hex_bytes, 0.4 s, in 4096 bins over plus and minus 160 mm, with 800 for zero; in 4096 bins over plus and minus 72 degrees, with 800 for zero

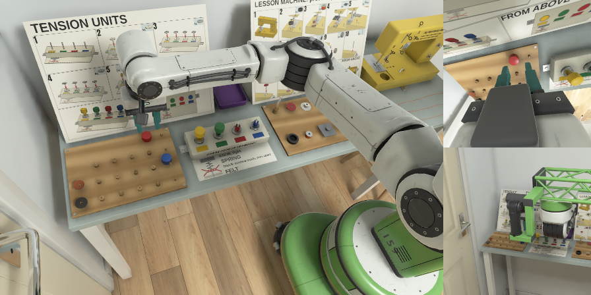R -116 637 473, 0 100 -1, 95 0 30, 34. Base. Camera 704, 10 83 54, 99 -12 0

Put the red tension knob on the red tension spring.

8147A891C7FA8037C6A27800800800
